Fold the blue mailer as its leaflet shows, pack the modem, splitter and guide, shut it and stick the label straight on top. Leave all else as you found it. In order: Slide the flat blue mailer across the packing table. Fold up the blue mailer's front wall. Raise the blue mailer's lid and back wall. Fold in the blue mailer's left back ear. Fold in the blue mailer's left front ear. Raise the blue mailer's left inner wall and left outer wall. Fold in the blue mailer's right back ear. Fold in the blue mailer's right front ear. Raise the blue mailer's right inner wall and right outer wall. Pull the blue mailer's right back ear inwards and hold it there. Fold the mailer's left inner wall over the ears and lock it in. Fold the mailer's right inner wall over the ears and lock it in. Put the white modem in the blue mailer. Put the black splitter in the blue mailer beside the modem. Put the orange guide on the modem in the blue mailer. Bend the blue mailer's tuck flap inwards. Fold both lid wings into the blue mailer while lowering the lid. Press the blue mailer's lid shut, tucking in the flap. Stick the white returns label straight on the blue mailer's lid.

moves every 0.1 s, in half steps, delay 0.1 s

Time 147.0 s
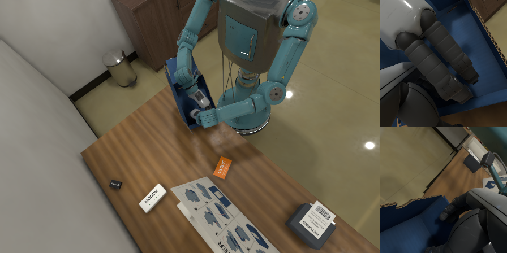C562 R486724385500600499564500423055t515514624i521580625m504587626e468684473 L479734372499600500568500427066t516495623i521416626m504411626e559682374

Rm500494500 Lt499512501i500483500m500485500
Rm500495500 Lt500511499i500488499
Lt500507499i500493499
hold
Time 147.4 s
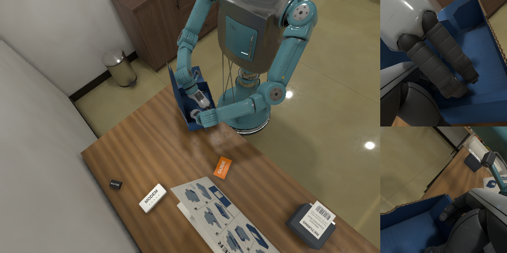C562 R486725385500600500564500423051t515514625i521579625m504580626e468684472 L479734372499600500568500427096t515510624i521396625m504394626e559682374

hold
hold
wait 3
R500494500
R499470502
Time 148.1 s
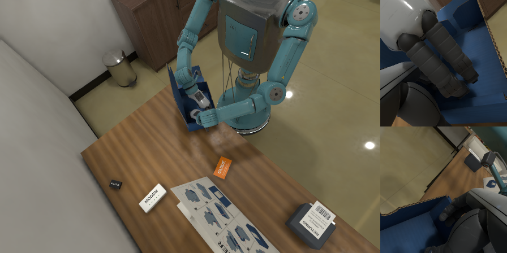C562 R486725385500600500564500423050t515514625i521579625m504579626e468684472 L479734372499600500568500427096t515512623i521396625m504394626e559682374

R493444506
R480438524
R464446543
R444456559497502497500
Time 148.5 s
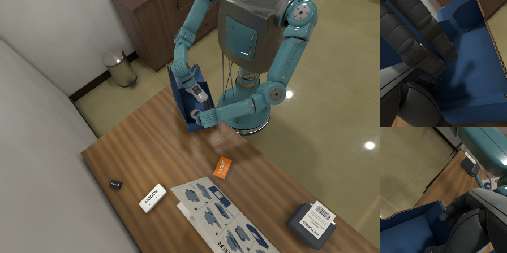C562 R483714389499600500564500423050t515514625i521579625m504579626e465682473 L479734372499600500568500427096t515512623i521396625m504394626e559682374

R433460566495504495500
R425464566492510492500
R420468564489514489500
R416472565484514488500
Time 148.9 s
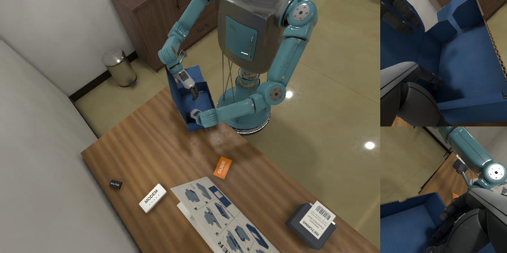C562 R469705402503600494560493420050t515514625i521579625m504579626e456683487 L479734372499600500568500427096t515512623i521396625m504394626e559682374

R417476568480514487500 L500498500
R420482572477514486500 L499482502
R421486576475512484500 L497460503
R421486576473512485500 L499440502
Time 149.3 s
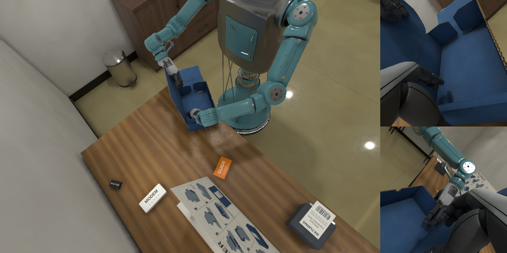C562 R452700416512597478550475417050t515514625i521579625m504579626e451686506 L478731372499600500568500427096t515512623i521396625m504394626e559682374

R421490576475512486500 L496430507
R424496577478512487500 L486434525
R426504577480512489500 L472450543e479482500
R429516574483510490500 L463476560502502499500
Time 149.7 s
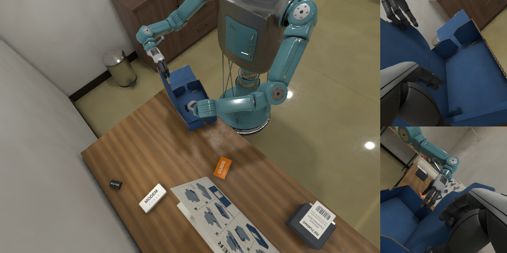C562 R436698432519589459539455420050t515514625i521579625m504579626e452688524 L476718376499600500568500427096t515512623i521396625m504394626e559679372

R430526571488508493500 L459502569
R434538568493508496500 L465534555500502500500
R436546568498508499500 L477558536
R442554562500506500500 L485572521
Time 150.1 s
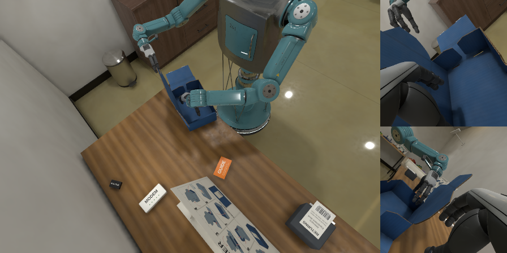C562 R421704447520584450531446422050t515514625i521579625m504579626e454688532 L469720388500600500567500426096t515512623i521396625m504394626e553679376

R450560553502506501500 L490576515
R463572537507504502500 L492568508
R474586520509502504500 L495556505
R487596504512502505500 L499542502
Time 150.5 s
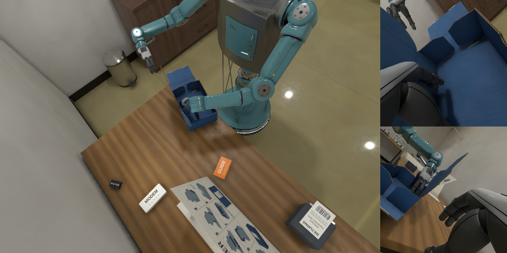C562 R412718457518586451529448420050t515514625i521579625m504579626e454688533 L467735391500600500567500426096t515512623i521396625m504394626e550683382

R495594495514500505500 L500532500
R499562496511500503500 L500518500
hold
hold
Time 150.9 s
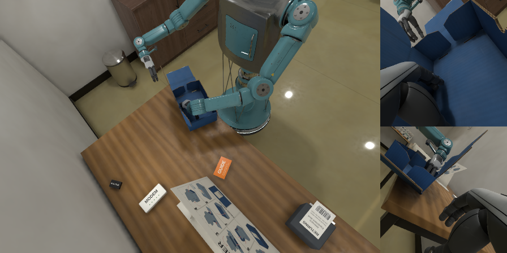C562 R411734457515589458530455416050t515514625i521579625m504579626e454689527 L466739391498600501567502426096t515512623i521396625m505394625e550684384

Lm499499500
R499500498
Lm498498500
R513502515500506500500 Lm498498501
R539500543502518499500
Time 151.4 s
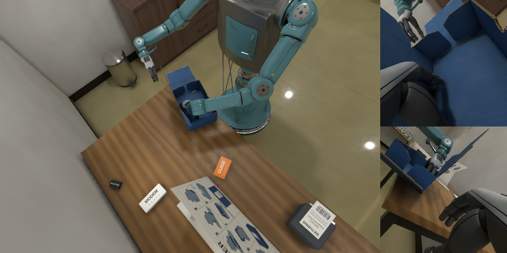C562 R411734457515589458530455416050t515514625i521579625m504579626e454690527 L466739391497600501567503426096t515513623i521396625m505394624e550685384

R565500563502524501500
R587500559500526500500
R598502548500526500500e600504615 Lm498497501
R604504540500526500500
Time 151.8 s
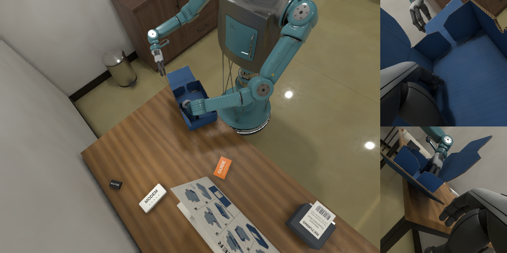C562 R425734469507590457514457411050t515514625i521579625m504579626e469694549 L466739391497600501567503426096t515513623i521396625m504395625e550685384

R594504532499522498500
R555504518498512499500
R518502505 Lm498496500
hold
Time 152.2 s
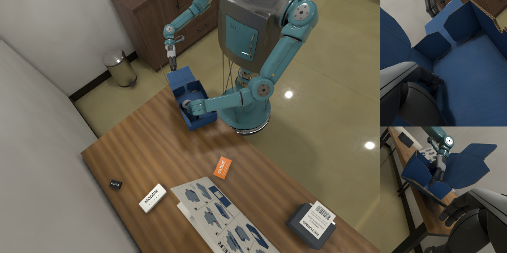C562 R441734475501590456503456410050t515514625i521579625m504579626e487693565 L466739391497600501567503426096t515512623i521396625m504394625e550685384

hold
R509502471500496500500
R518500445499494498500 Lm499499501
R521490440493494498500 Lm500499501
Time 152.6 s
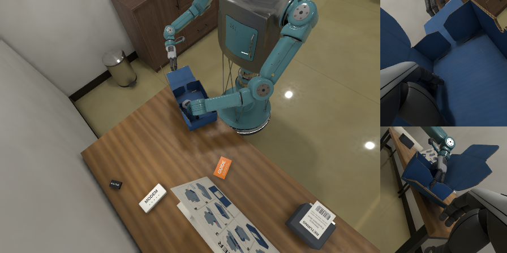C562 R442735471502590456504456410050t515514625i521579625m504579626e487694564 L466739391497600501567503426096t515512623i521396625m503392625e550685384

R519480449487496499500
R515466456479496500500
R512456461472496497500
R514452459472494497500
